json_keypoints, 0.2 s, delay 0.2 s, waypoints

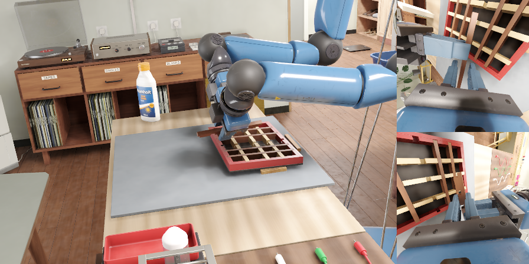R 476 -94 103, 4 71 -71, 4 71 71, 15. L 517 -84 103, -4 -71 -71, 3 71 -71, 27. Base. Camera 884 856 499, -29 -88 -37, -94 34 -8
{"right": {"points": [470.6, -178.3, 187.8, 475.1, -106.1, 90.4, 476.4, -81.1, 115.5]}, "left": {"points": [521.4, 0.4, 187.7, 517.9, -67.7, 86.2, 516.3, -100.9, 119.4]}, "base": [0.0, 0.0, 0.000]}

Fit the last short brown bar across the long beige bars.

{"right": {"points": [470.6, -177.8, 188.4, 475.4, -100.9, 95.9, 476.0, -86.4, 110.2]}, "left": {"points": [521.3, 1.1, 188.4, 517.4, -76.6, 96.4, 516.7, -90.7, 110.6]}, "base": [0.1, 0.1, 0.000]}
